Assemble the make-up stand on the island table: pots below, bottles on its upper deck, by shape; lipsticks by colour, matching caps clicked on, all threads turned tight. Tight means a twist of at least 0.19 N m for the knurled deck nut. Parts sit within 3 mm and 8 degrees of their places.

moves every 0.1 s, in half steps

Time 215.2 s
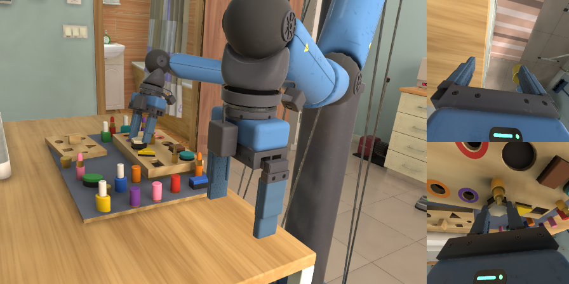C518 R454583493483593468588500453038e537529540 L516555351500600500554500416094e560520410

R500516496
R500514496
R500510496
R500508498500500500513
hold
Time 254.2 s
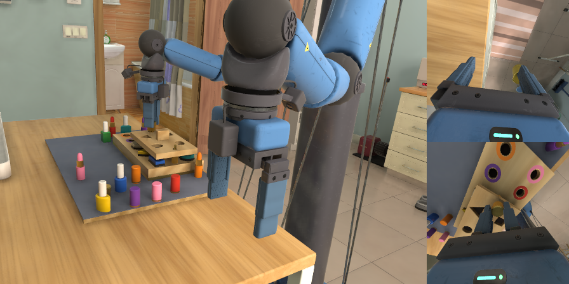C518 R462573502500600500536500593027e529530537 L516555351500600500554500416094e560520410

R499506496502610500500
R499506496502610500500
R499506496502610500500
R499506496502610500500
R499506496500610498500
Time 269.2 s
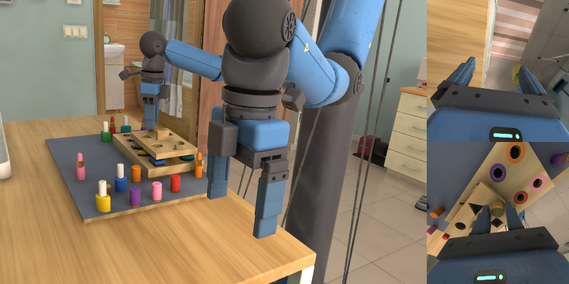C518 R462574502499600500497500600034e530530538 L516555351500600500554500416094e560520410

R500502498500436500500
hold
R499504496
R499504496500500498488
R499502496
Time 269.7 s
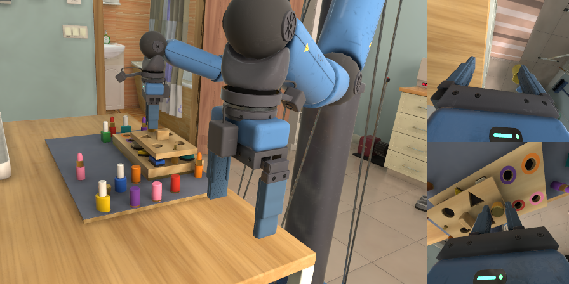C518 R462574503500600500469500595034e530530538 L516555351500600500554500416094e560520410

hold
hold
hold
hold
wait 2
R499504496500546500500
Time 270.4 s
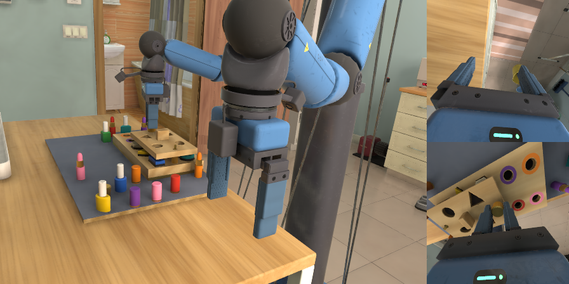C518 R462574502500600500469500595027e530530537 L516555351500600500554500416094e560520410

R499504496500594500500
R499504496500608500500
R499504496502608500500
R499504496502610500500
R498504498500610500500
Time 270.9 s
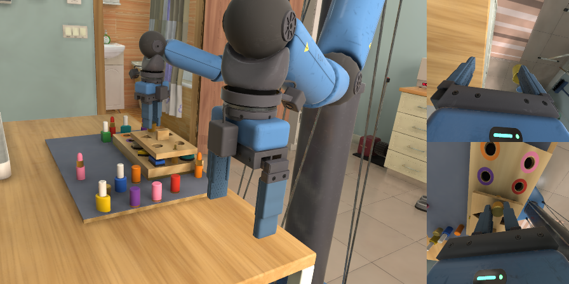C518 R462574502500600500561500579027e530530538 L516555351500600500554500416094e560520410

R498504498500610500500
R498504498502610500500
R499504496502610500500
R499504496500608500500
R499504496500608500500
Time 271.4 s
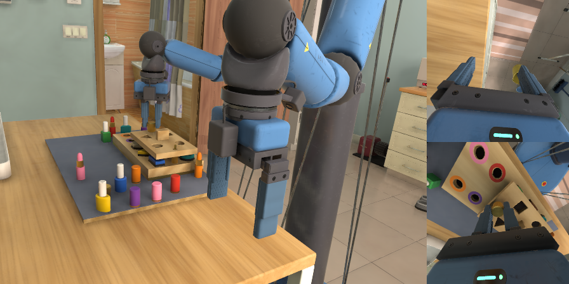C518 R462574502500600500599500487027e530530537 L516555351500600500554500416094e560520410

R500504496500610500500
R500504496500610500500
R500504496500610500500
R500504496500610500500
R500504496500610500500
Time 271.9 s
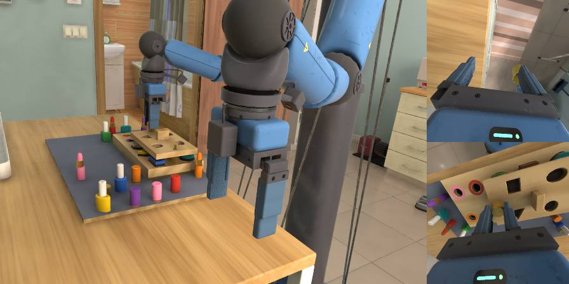C518 R462574502500600500538500408027e530530538 L516555351500600500554500416094e560520410

R500504496500610500500
R499504496500608500500
R499504496500608500500
R499504496500610500500
R500504496500610500500
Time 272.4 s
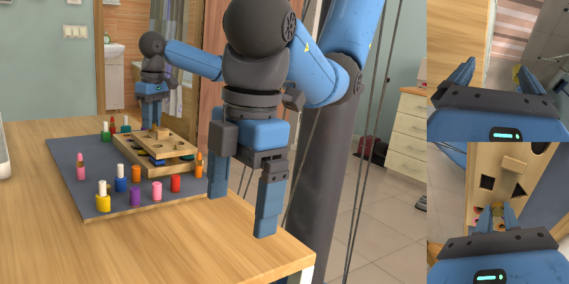C518 R462574502500600500439500421027e529530537 L516555351500600500554500416094e560520410

R500504496500610500500
R500504496500610500500
R499504496500608500500
R499504496500608500500
R499504496500610500500
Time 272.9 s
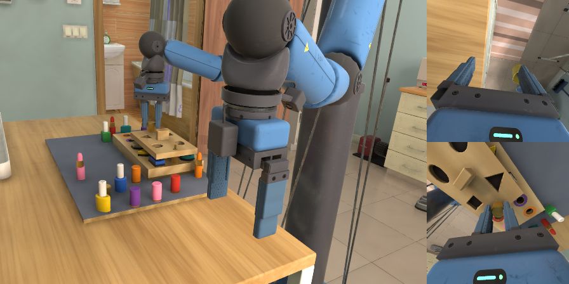C518 R462574502500600500401500512027e530530537 L516555351500600500554500416094e560520410

R499504496500610500500
R499504496500602500510
R499504496500564500507
hold
hold
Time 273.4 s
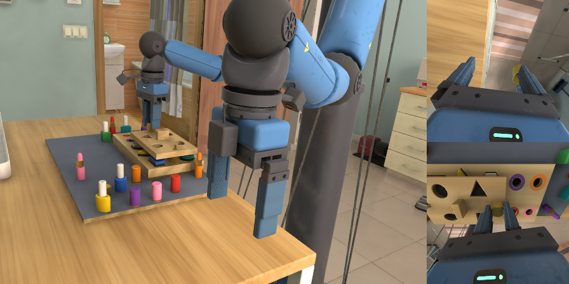C518 R462574502500600500432500574033e530530538 L516555351500600500554500416094e560520410

hold
R500502496500500500500
hold
hold
hold
R499502496500454500500
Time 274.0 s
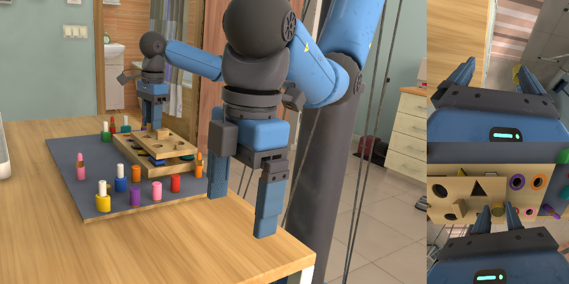C518 R462574502500600499432500574034e530530538 L516555351500600500554500416094e560520410

R499502496500406500500
R498504498500392500500
R498504498500392500500
R499502496500390500500
R499502496500390500500
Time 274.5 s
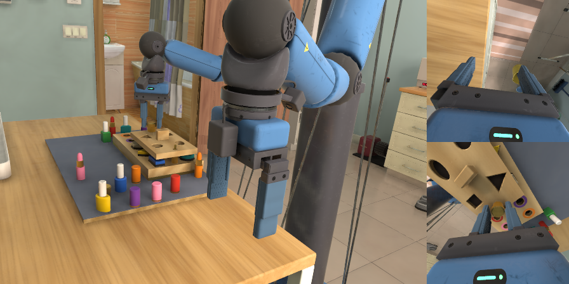C518 R462574503500600499401500485034e530530538 L516555351500600500554500416094e560520410

R499502496500390500500
R499504496502390500500
R499504496502390500500
R500502496500390500500
R500502496500392498500
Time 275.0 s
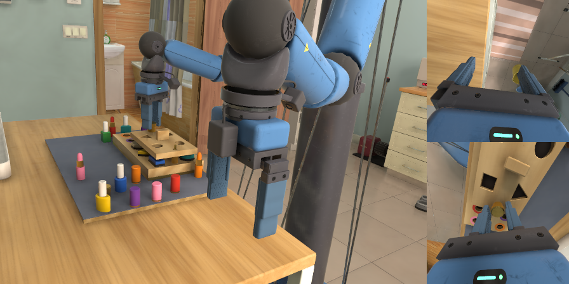C518 R462574502500600500463500407034e530530538 L516555351500600500554500416094e560520410

R498502498500392498500
R498502498500390500500
R499504496500390500500
R499504496500390500500
R499502496500390500500
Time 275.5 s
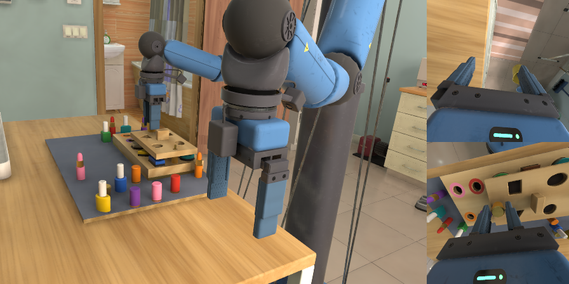C518 R461574502500600500562500421034e529530537 L516555351500600500554500416094e560520410

R500502496500390500500
R500502496500390500500
R499504496500392500500
R499504496500392500500
R498502498502390500500
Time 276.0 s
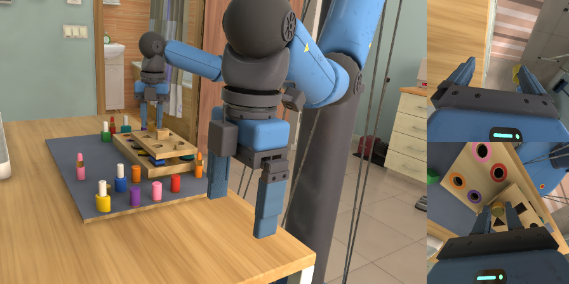C518 R462574502500600500599500514034e530530537 L516555351500600500554500416094e560520410

R498502498500390500500
R499502496500390500500
R499504496500390500500
R500504496500390500500
R500502496500390500500
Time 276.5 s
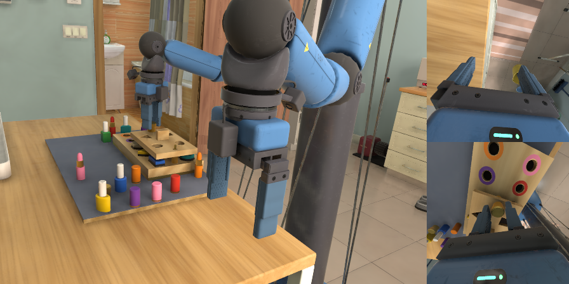C518 R462574503500600500537500593034e530530538 L516555351500600500554500416094e560520410

R499502496500392500500
R499502496500398500500
R499502496500436500500
hold
hold
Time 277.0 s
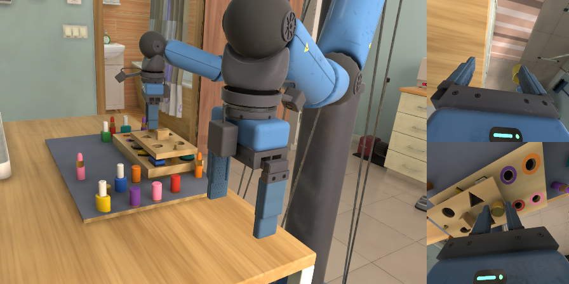C518 R462574502500600500469500595034e530530538 L516555351500600500554500416094e560520410

R499504496500500500488
hold
hold
hold
hold
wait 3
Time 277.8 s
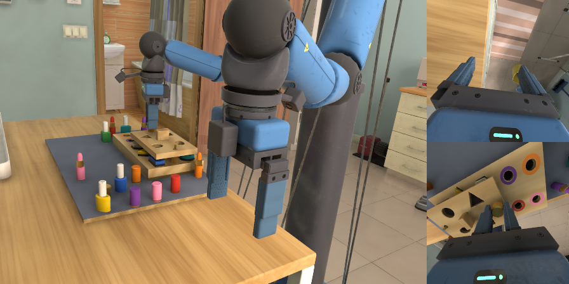C518 R461574502499600500469500595027e530530538 L516555351500600500554500416094e560520410

R500502496500546500500
R500502496500594500500
R500502496500608500500
R500502496500608498500
R500502496500610498500
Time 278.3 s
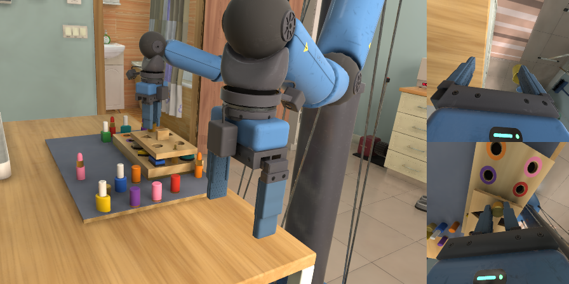C518 R461574502500600500552500585027e530530538 L516555351500600500554500416094e560520410

R500502496500610500500
R500502496500610500500
R500502496500610500500
R499502496500608500500
R499502496500608500500
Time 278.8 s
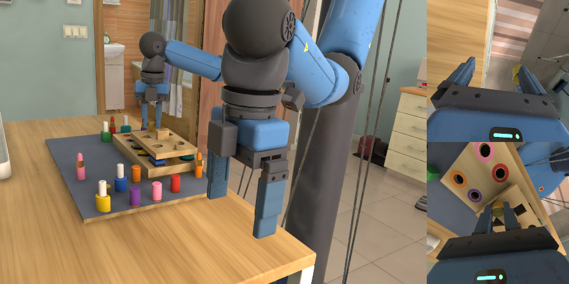C518 R462574503500600500600500498027e530530538 L516555351500600500554500416094e560520410

R499502496500610500500
R499502496500610500500
R499502496500610500500
R499502496500610500500
R499502496500610500500
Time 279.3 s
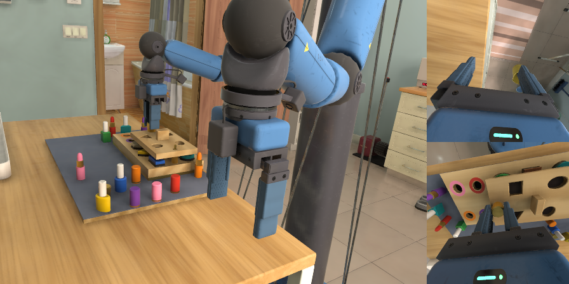C518 R462574502500600500548500412027e530530538 L516555351500600500554500416094e560520410

R499502496500610500500
R499502496500608500500
R499502496500608500500
R499502496500610500500
R499502496500610500500
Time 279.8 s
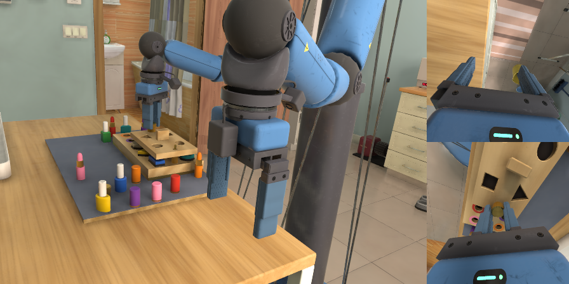C518 R462574502500600500448500414027e530530537 L516555351500600500554500416094e560520410

R499502496500610500500
R499502496500610500500
R499502496500608500500
R498502498500608500500
R498502498500610500500
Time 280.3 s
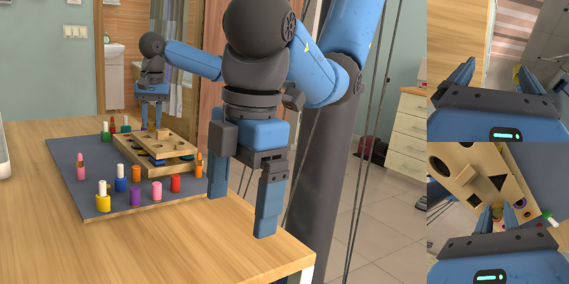C518 R462574502500600500400500501027e530530537 L516555351500600500554500416094e560520410

R498502498500610500500
R499502496500610500500
R499502496500602500510
R499502496500564500507
hold
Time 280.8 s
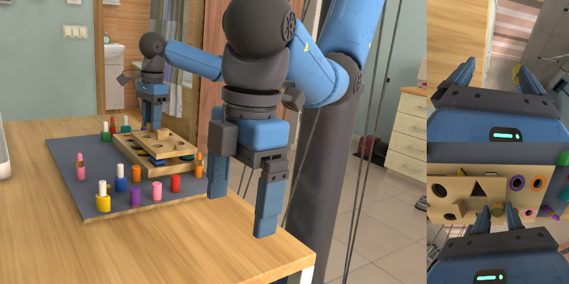C518 R461574502500600499432500573037e530530538 L516555351500600500554500416094e560520410

hold
hold
R500504498
hold
hold
hold
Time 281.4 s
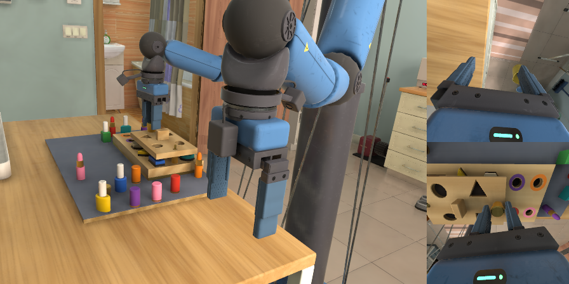C518 R462574503500600499432500573034e530530538 L516555351500600500554500416094e560520410

hold
hold
R499502496500456500500
R499502496500410500500
R499502496500394500500
R499504496502392500500
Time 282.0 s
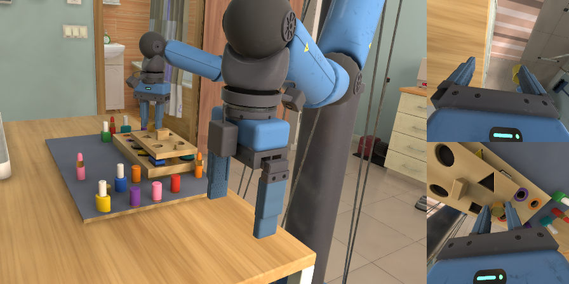C518 R461574503500600499402500518034e530530538 L516555351500600500554500416094e560520410

R500504496502392500500
R500502496500392500500
R499502496500392498500
R499502496500392498500
R499502496500392500500
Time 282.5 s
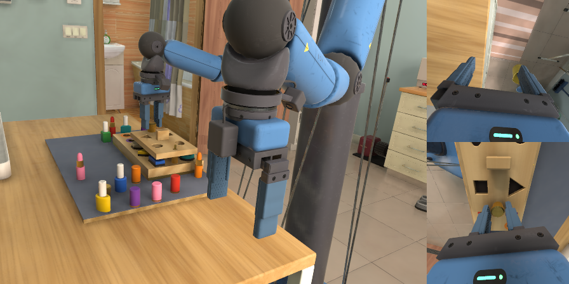C518 R462574502500600500434500425034e529530537 L516555351500600500554500416094e560520410

R498504498500392500500
R500504498500392500500
R500502496500392500500
R499502496500392500500
R499502496500392500500
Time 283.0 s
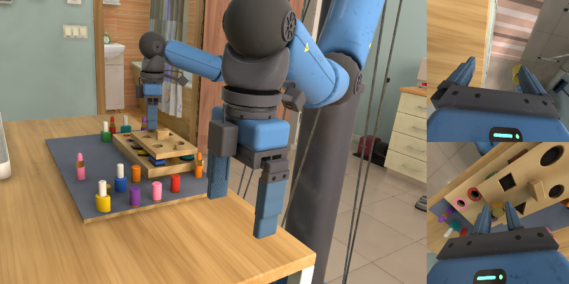C518 R462574503500600500531500405034e530530538 L516555351500600500554500416094e560520410

R499504496502394500500
R499504496502392500500
R499502496500392500500
R500502498500392500500
R500502498500392500500
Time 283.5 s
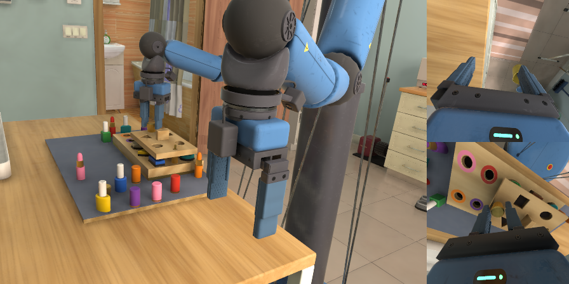C518 R462574503500600500597500478034e530530538 L516555351500600500554500416094e560520410

R499502496500392500500
R499502496502394500500
R499504496502394500500
R499504496500392498500
R499502496500392498500
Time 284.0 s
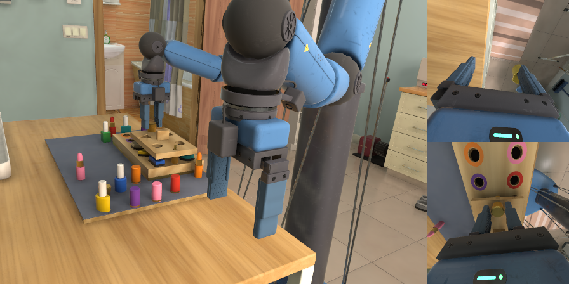C518 R462574502500600500570500572034e530530538 L516555351500600500554500416094e560520410

R499502496500392500500
R499502496500392500500
R500504496500392500500
R500504496500400500500
R498502498500438500500
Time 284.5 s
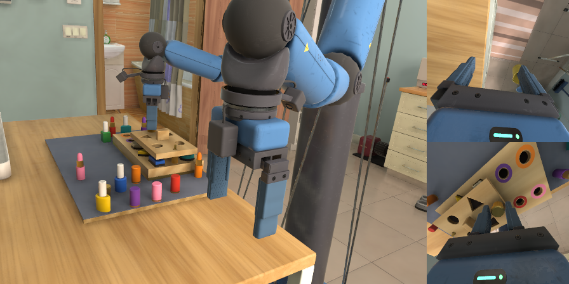C518 R462574502500600500481500598034e530530538 L516555351500600500554500416094e560520410

R498502498500478500500
hold
R499504496500500500489
hold
R499502496
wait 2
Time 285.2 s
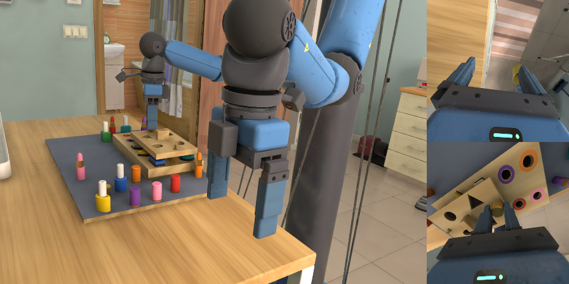C518 R462574502500600500477500597027e530530538 L516555351500600500554500416094e560520410

hold
hold
hold
R499502496500546500500
R499502496500592500500
R499502496500606500500
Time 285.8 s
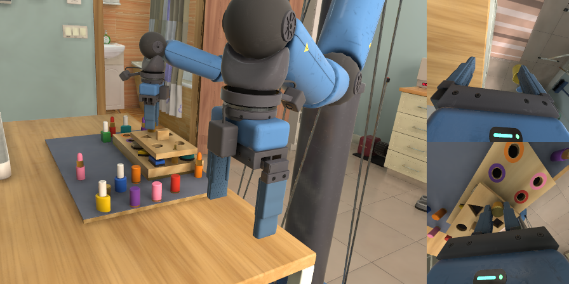C518 R462574502499600500521500598027e530530538 L516555351500600500554500416094e560520410

R499502496500606500500
R499502496500606500500
R499502496500606500500
R499502496500606500500
R499502496500606498500
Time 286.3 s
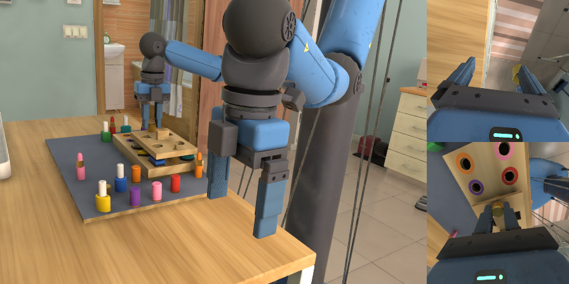C518 R462574502499600500594500534027e530530538 L516555351500600500554500416094e560520410

R499502496500608498500
R499502496500608500500
R500502496500606500500
R500502496500600500500
R500504496500562498500
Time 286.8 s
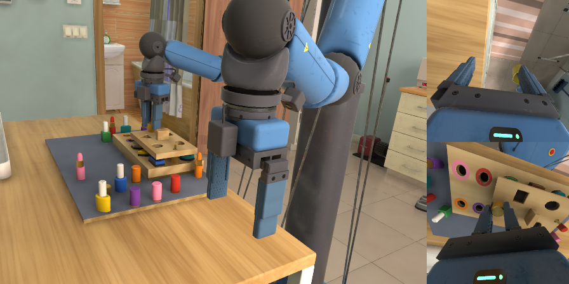C518 R461574502500600500582500443027e530530538 L516555351500600500554500416094e560520410

R500504498500522498500
hold
hold
R500504498502528500500
R500504496502554500500
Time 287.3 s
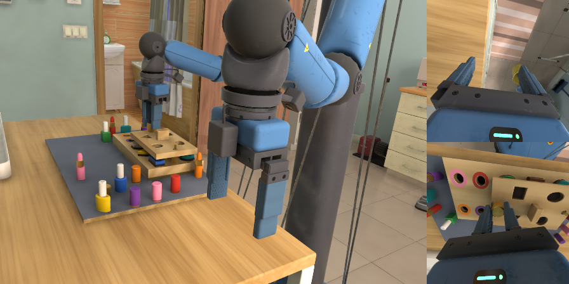C518 R462574503500600500571500430027e530530538 L516555351500600500554500416094e560520410

R499504496500562500500
R499502496500558500500
R499502496500536500500
R499502496500514500500
hold
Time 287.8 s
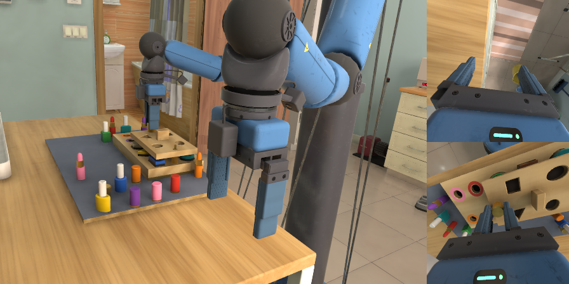C518 R462574502500600500544500410027e530530538 L516555351500600500554500416094e560520410

hold
R499502496500502498510
R499502496500502498507
hold
hold
hold
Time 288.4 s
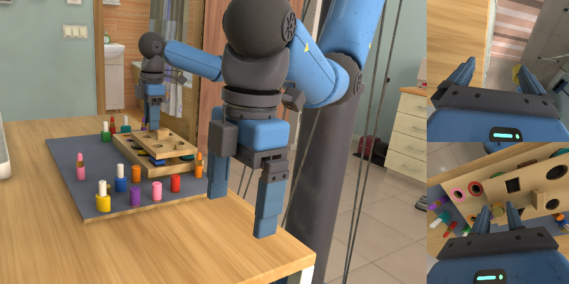C518 R462574502501600500544500410037e529530537 L516555351500600500554500416094e560520410

hold
hold
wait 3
R500484496
R499466492500498500500
R493468473500488500500
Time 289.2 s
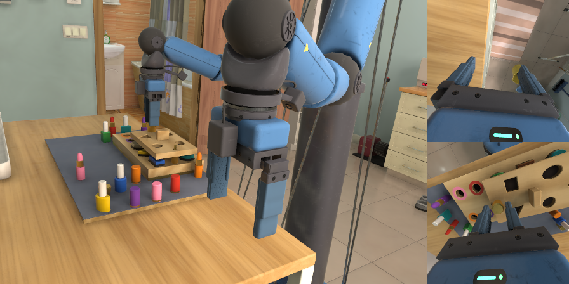C518 R462570502500600500544500410034e529530537 L516555351500600500554500416094e560520410

R490480450500478500506
R486492432502470500500
R484500419500466500500
R482504415500464500500
R482504417500464500500
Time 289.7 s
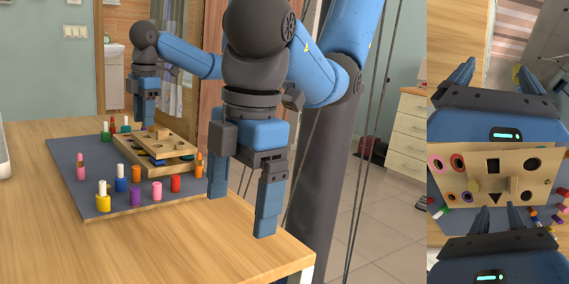C518 R458567484500600500567500426040e518530529 L516555351500600500554500416094e560520410

R482502417500462500500
R484502417498462500500
R484502415498464500500
R484504415500464500500
R482504417500462500500
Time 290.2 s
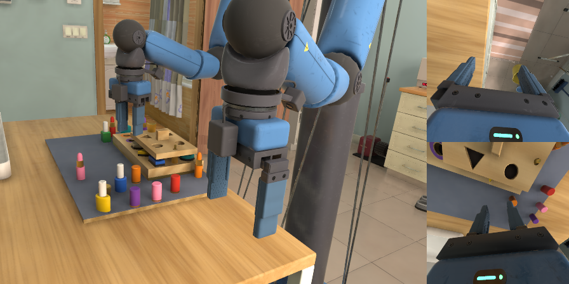C518 R454567462500600500589500455040e507526515 L516555351500600500554500416094e560520410

R482504417500464500500
R484504415498464500500
R484510415498464500500
R482530417500464500500
R484552419500464500500
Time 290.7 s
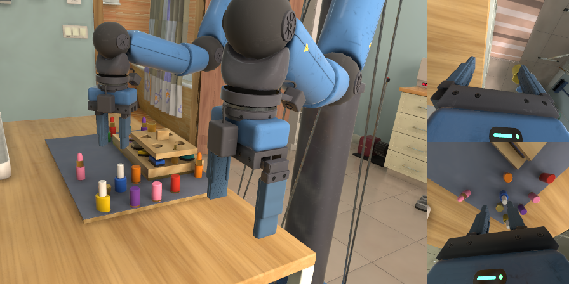C518 R450570440500600500599500488040e498518498 L516555351500600500554500416094e560520410

R486568438498472500500
R489574456498482500500
R493564475
R495548489
R497530496
